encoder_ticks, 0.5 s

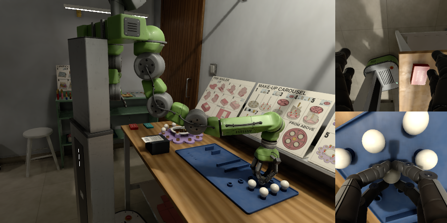R joints 48 17 39 45 136 125 -57, 425 -582 47, 0 0 -100, -82 57 0, 0, tips 19 -5 145, 18 8 146, -18 12 146, -18 -12 147. L joints 63 -17 82 51 113 155 -147, 269 563 151, 0 0 -100, 95 -31 0, 126, tips 18 74 147, 18 -74 147, -18 -74 147, -18 74 147. Torso joints 696. Base. Camera -416 -949 539, 61 76 -25, 79 -62 4
2597,2240,2493,2558,3596,3476,1394,0,19,-5,145,18,8,146,-18,12,146,-18,-12,147,2761,1860,2977,2624,3339,3816,372,126,18,74,147,18,-74,147,-18,-74,147,-18,74,147,696,0,0,2048

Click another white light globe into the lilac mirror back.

2574,2177,2652,2558,3482,3644,1286,0,18,4,141,18,-7,139,-18,-4,139,-18,7,139,2762,1861,2977,2623,3339,3816,372,126,18,74,147,18,-74,147,-18,-74,147,-18,74,147,696,0,0,2048
